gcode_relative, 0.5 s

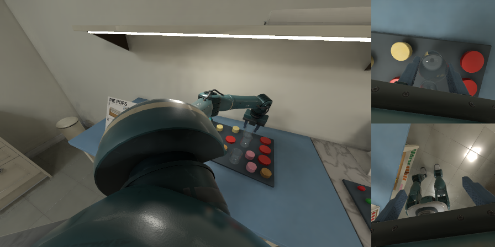R 327 -131 403, 0 0 -100, 0 -100 0, 110. L 571 534 83, 17 18 -97, 64 -77 -3, 51. Base. Head 75 39. Camera 51 83 571, 20 76 -62, 97 -25 0

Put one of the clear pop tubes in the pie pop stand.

T2 G91 G1 X-76.8 Y39.7 Z68.0 A0.2 B-0.2 C6.4 S44.7
